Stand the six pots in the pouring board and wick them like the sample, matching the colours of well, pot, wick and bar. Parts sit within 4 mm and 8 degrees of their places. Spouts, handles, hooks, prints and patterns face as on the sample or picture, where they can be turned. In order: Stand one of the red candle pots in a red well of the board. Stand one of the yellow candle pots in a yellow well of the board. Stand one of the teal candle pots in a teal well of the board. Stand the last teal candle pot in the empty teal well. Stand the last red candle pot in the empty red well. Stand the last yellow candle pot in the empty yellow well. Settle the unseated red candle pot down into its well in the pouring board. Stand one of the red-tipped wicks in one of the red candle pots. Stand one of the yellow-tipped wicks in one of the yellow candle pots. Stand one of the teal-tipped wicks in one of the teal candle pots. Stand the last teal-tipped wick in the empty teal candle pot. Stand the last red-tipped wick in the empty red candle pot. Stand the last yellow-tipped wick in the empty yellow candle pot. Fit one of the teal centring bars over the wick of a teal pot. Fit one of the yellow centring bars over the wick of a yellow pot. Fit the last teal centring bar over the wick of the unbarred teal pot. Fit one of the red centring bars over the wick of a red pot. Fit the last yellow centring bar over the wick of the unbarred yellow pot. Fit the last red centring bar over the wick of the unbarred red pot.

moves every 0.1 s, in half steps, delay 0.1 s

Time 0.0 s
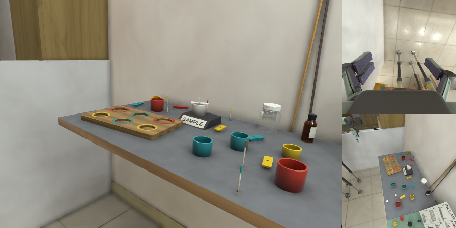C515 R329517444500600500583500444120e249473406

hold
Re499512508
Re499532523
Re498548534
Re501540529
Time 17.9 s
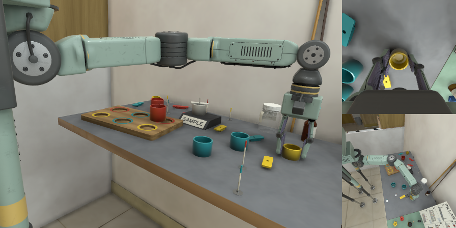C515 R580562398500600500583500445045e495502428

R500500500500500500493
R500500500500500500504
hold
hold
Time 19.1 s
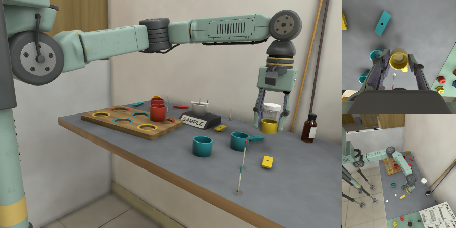C515 R561546404501600500583499445045e482492442

R393498536
R390500537
R390502537
R392504538
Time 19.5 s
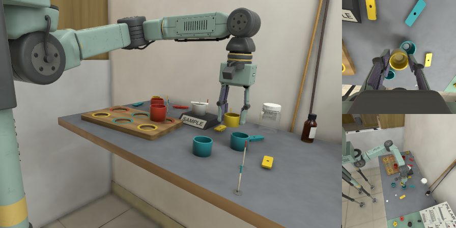C515 R538545411501600500583499445045e463490457

R392504538
R393504536e396514540
R390506537e390514533
R390508537e384514526
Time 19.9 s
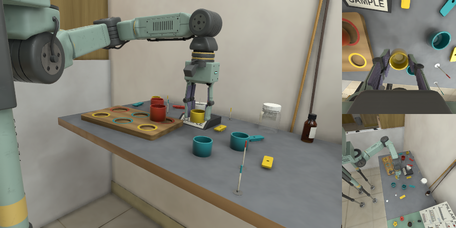C515 R514546419501600500583499445045e441491466

R393510536
R397514536
R402518534
R413522530
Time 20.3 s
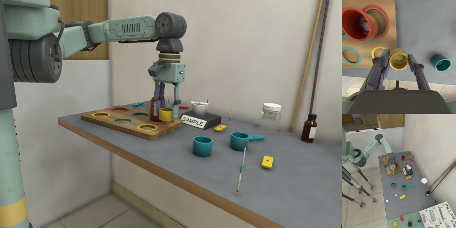C515 R491549427501600500583499445045e415495470

R438524521
R464524513
R487516505
hold
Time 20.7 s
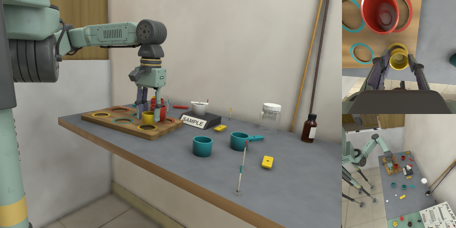C515 R480554430500600500583500445045e399499468

R500500500
hold
R499502502
R498512504
R497522503
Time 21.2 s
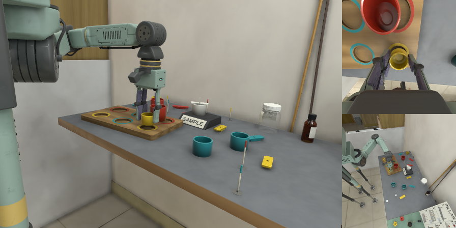C515 R480554431500600500583500445045e398500468

R497524501
R499522502
R500516500
R500510500
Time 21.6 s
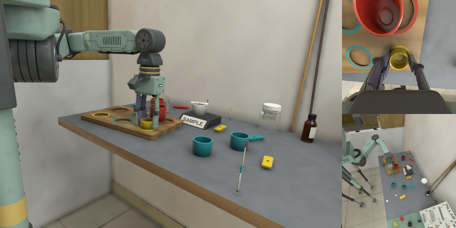C515 R479559431500600500583500445045e397502468

R500506500
hold
hold
R500500500
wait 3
R500500500500500500511
hold
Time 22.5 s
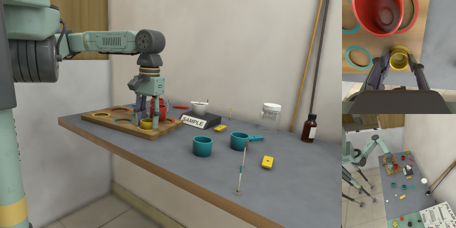C515 R479560431500600500583500445045e397503468

hold
hold
hold
hold
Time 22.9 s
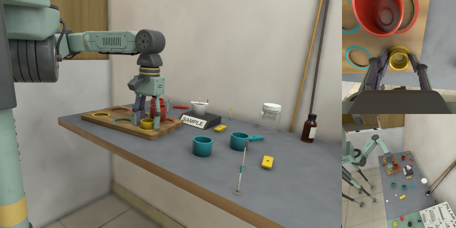C515 R479560431500600500583500445056e397503468

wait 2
R500484500
R504468495500500500512
R521458481
R542458464
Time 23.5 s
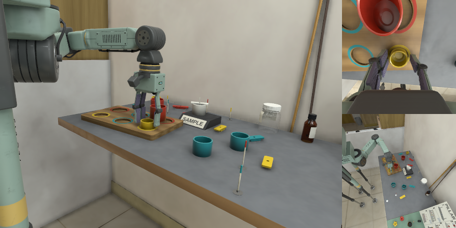C515 R479556431500600500583500445056e398501468

R561470446
R573486433
R579494429
R579498428
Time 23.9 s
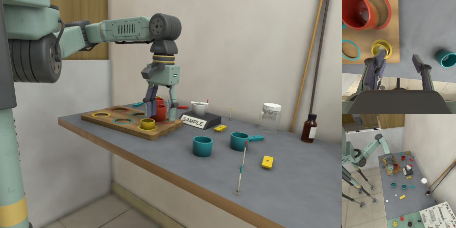C515 R492550420500600500583500445068e417494470

R579500429
R577502433
R572506435
R561508444
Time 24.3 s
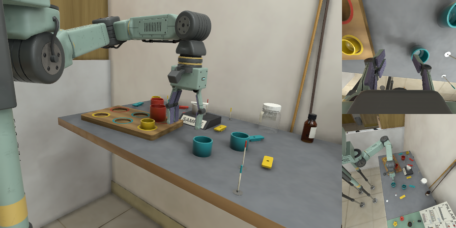C515 R509549405499600500583501445068e443491465

R543510462
R527510477
R513506490
hold
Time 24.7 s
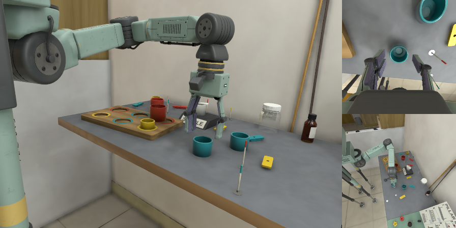C515 R520551396499600500583501445068e457491460

hold
hold
R496518505500504500500
R492534508500506500500
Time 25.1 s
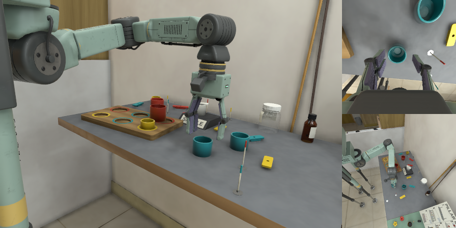C515 R520552395500600500583500445068e457491460

R494536504
R497532501
R500524500
R500516500500500500477
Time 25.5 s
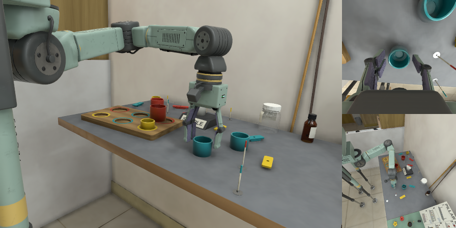C515 R519559396500600500582500443068e456494461

R500506500501498498500
R500502500501494498500
hold
hold
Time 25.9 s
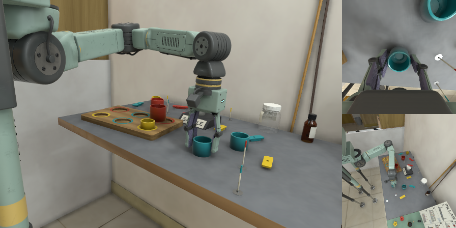C515 R519561396501600500583500444053e456495461

R497480503
R492460508
R476444520500500500492
R454442535
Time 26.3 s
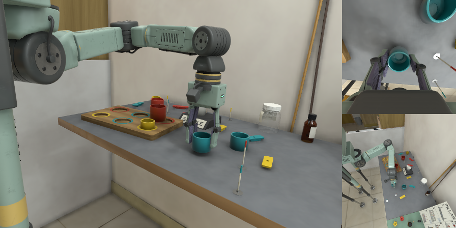C515 R518556397501600500583500445051e455493462

R434450552
R421466562
R414478567499500502500
R413488569
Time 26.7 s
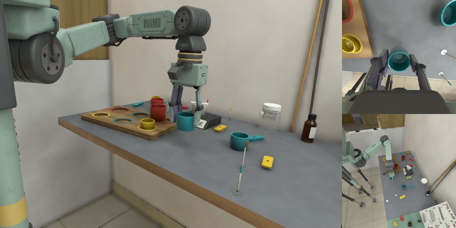C515 R505546407501600500583499445051e437489467

R413494569
R413498569
R413502571
R416504568499500502504
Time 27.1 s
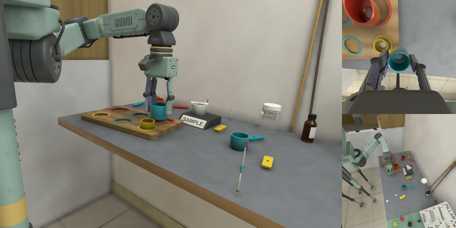C515 R486544422501600500583499445051e409493469

R413508569e374520469
R413514569e371504455
R424522561e394508454
R436526553502500501500
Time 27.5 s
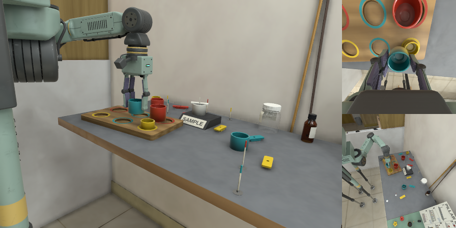C515 R467546436501600499583499445051e381498462

R456530536
R478528516
R493518506
hold
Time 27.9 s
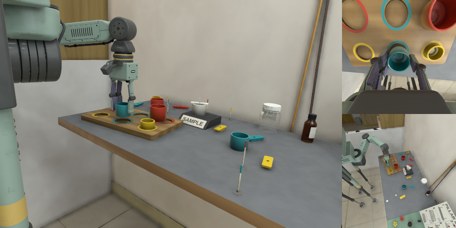C515 R457552444501600500583499445051e368503455

hold
hold
R499512502
R498524504
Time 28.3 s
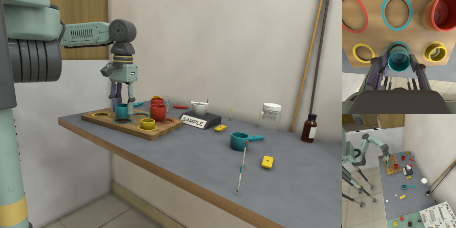C515 R457553444500600500583500445051e368503455

R499526502
R500522500
R500516500
R500508500
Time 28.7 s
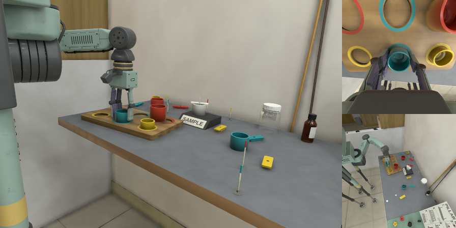C515 R457558445500600500583500445051e367506455

R500506500
hold
hold
R500500500
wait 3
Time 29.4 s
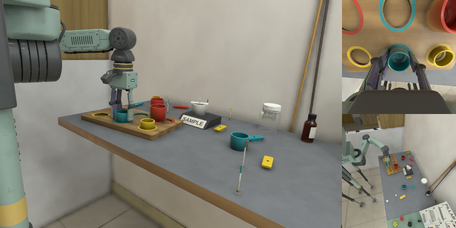C515 R457558445501600500583500445051e367506455

R500500500500500500511
hold
hold
hold
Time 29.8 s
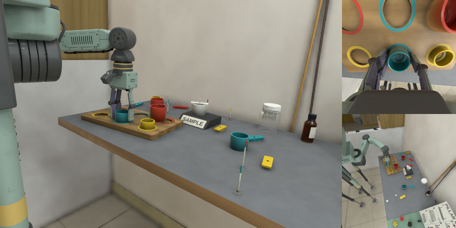C515 R457558445500600500583500445061e367506455

hold
hold
R500484500
R503466499500500500506
R518450493
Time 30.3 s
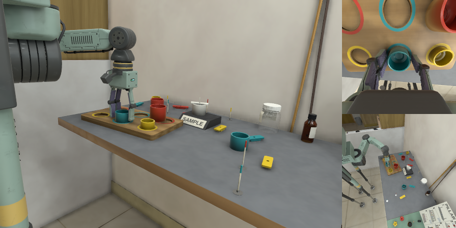C515 R457557445501600500583500445062e367506455

R542446483
R569460471
R590478463
R599490458
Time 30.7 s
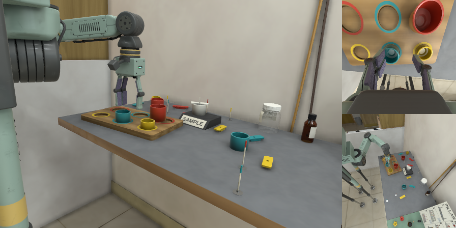C515 R465547441500600500583500445068e378498461

R599496458
R601500459
R598502460
R599502458
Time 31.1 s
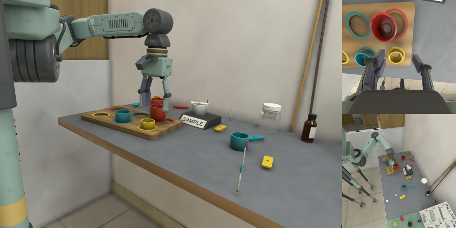C515 R487545433500600500583500445068e404492468

R599502458
R601502459
R600504461
R597506462
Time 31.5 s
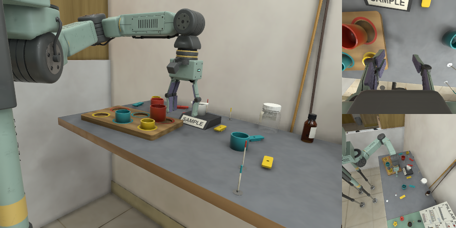C515 R509546424500600500583500445068e430489468

R598506460
R600508461
R597510462
R587514466
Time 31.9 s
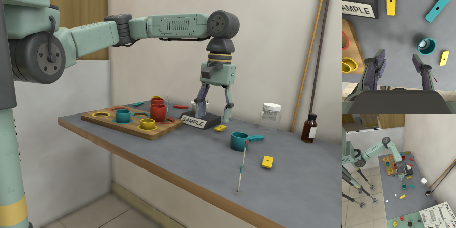C515 R531547415499600500583500445068e453489461

R577516468
R555520478
R533520488
R514512497
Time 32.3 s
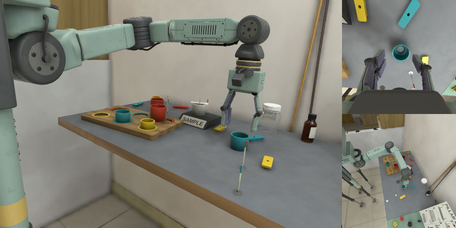C515 R547550408500600500583500445068e469491453

hold
hold
hold
hold
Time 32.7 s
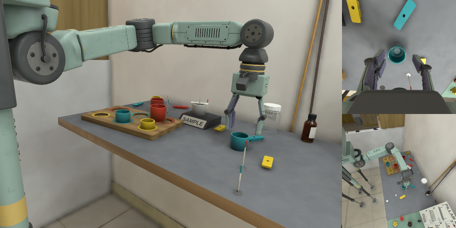C515 R549551408500600500583500445068e470492453

R496518505500502500500
R491532507500506500500
R493536506
R498532499
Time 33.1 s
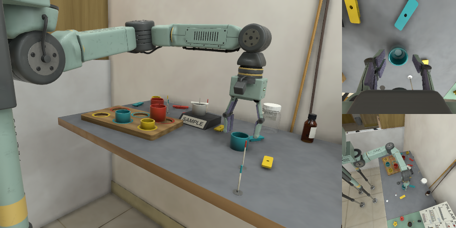C515 R548555409500600500582500443068e469494454

R501524498
R500516500500500500477
R500508500500498500500
R500502500500494500500
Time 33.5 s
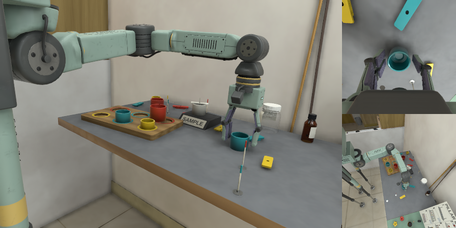C515 R548560409500600500582500443068e469496454

hold
hold
hold
hold
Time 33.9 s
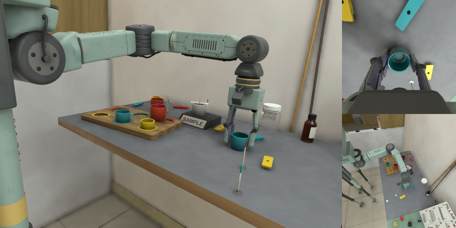C515 R548561409500600500583500445052e469496454

R500500500500500500492
hold
hold
R497480501
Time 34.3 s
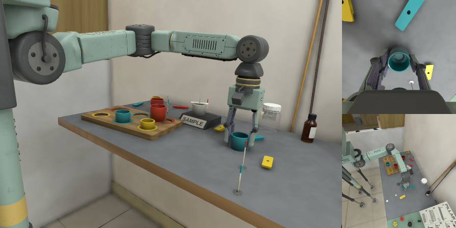C515 R548561409500600500583500445051e469496454

R493458506
R477442518
R455436533500498500500
R438442547499496502500
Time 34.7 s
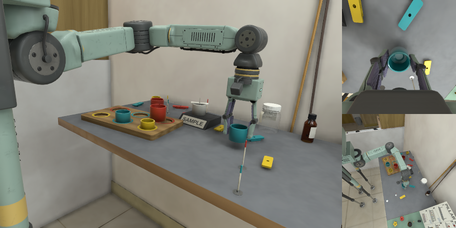C515 R545553411501600500583500445051e466493455

R425452557499494502500
R416466562499494502500
R414476563501494503500
R413482565501494503500
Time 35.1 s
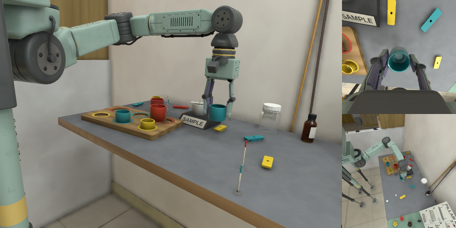C515 R530542422501600500585499448051e449487463

R412486567499494502500
R411490568499494502500
R410492568499494502500
R413494565500494500500
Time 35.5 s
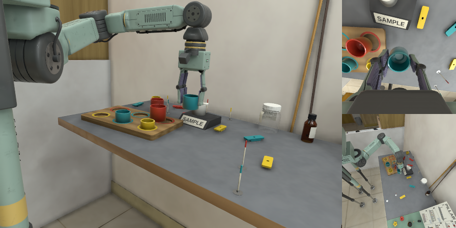C515 R510539436501600500588500452051e426487468

R412498567500494500500
R412500567501494503500
R412504567501494503500
R416512564499494502500
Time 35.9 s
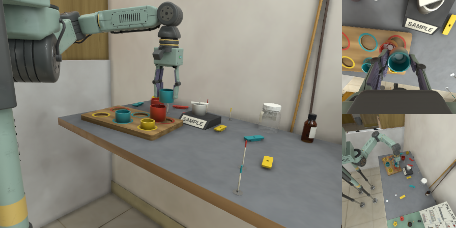C515 R491538450501600500590499456051e402490467

R418526563499494502500
R433544549
R451556538502498501500
R473554523
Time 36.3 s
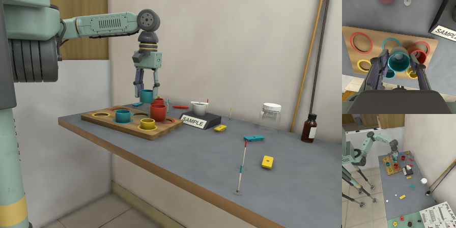C515 R473544463500600499591499459051e384496463

R490540509
R500518500
R500506500
R500500500
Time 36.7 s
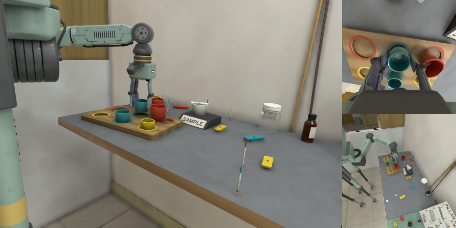C515 R470553465500600500591500459051e380500462

hold
R500500500
R497510501
R496520500
R497524501
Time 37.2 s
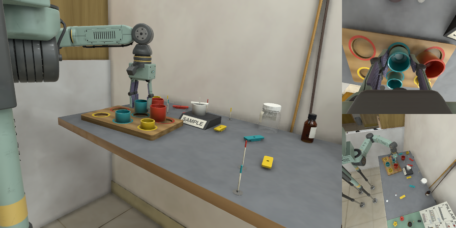C515 R470554466500600500591500460051e380501462

R500520500
R500512500
R500508500
hold
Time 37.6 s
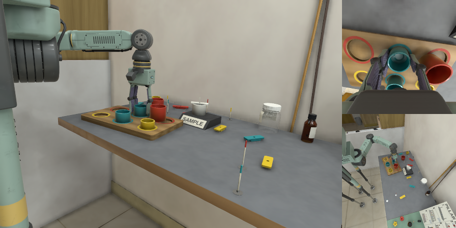C515 R469558466500600500591500460051e379503462

hold
R500502500
R500504500
hold
hold
R500500500
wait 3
R500500500500500500511
hold
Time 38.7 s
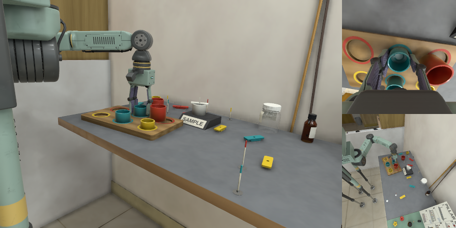C515 R469558466500600500591500460051e379503462

hold
hold
hold
hold
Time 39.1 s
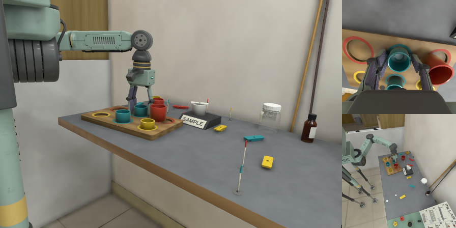C515 R469558466500600500591500460062e379503462

R500484500
R501466503500498500512
R506446516500494500500
R514438532500490500500
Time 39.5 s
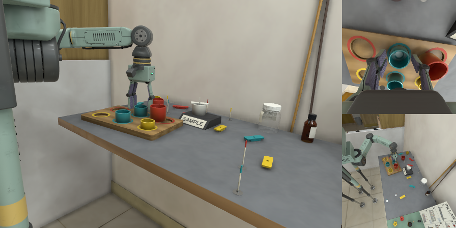C515 R469553466500600500592500461064e379501462

R524454561500482500500
R533476584500476500500
R538490597500472500500
R539500595500470500500
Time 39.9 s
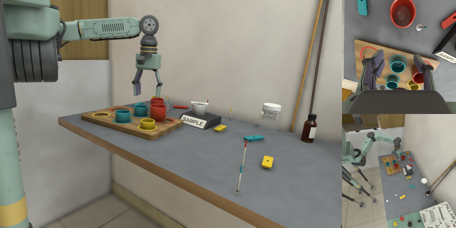C515 R475544481500600500597500474074e386496464

R536508588500472500500
R530514576503478499500
R519520552503488499500
R511520529503494499500
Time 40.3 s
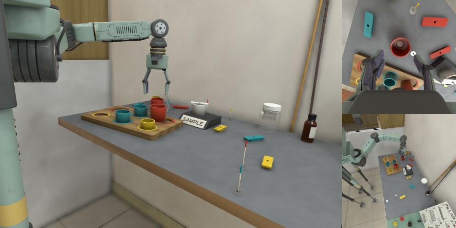C515 R482546498500600499600500492074e397496467

R505514513
hold
hold
hold
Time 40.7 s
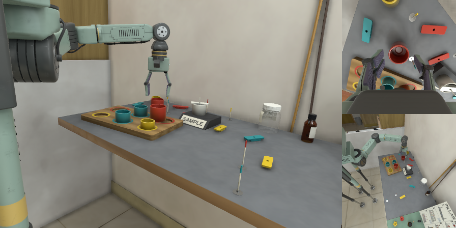C515 R483549501500600500600500494074e399497468

R501518498500502500500
R501534498500506500500
R500536500
R500532500
